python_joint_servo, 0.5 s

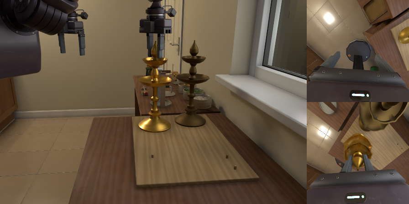R joints -22 133 27 110 -73 36 141, 439 -327 295, 0 0 -100, -11 -99 0, 32. L joints 159 9 -135 122 -30 45 -161, 373 43 285, 0 0 -100, 0 -100 0, 110. Torso joints 732. Base. Camera -330 -824 409, 80 52 -31, 55 -84 1
right.servo_j([-0.376, 2.322, 0.468, 1.928, -1.266, 0.625, 2.457])
right.gripper.move(0.032)
left.servo_j([2.781, 0.159, -2.357, 2.126, -0.527, 0.787, -2.807])
left.gripper.move(0.110)
torso.move(0.732)
base.move(0.000, 0.000, 0.000)

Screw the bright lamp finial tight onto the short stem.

right.servo_j([-0.376, 2.314, 0.468, 1.936, -1.266, 0.617, 2.475])
right.gripper.move(0.046)
left.servo_j([2.782, 0.160, -2.357, 2.127, -0.528, 0.787, -2.806])
